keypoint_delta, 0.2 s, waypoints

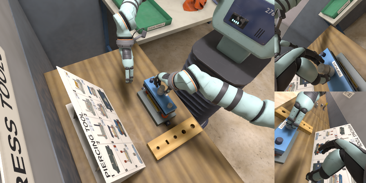R 10 554 434, 0 100 0, 9 0 -100, 65, tips 13 0 104, 20 78 105, 5 79 105. L 154 577 384, 1 100 -2, 62 -2 -78, 32, tips 12 -17 104, 21 -62 105, 5 -61 105. Base. Camera 741, 7 85 53, 100 -9 0

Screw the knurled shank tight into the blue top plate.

R499500501501500495500500504i500501500m500500500 L501499500516502520479500487t500500500i499500500m500500500 B500500500
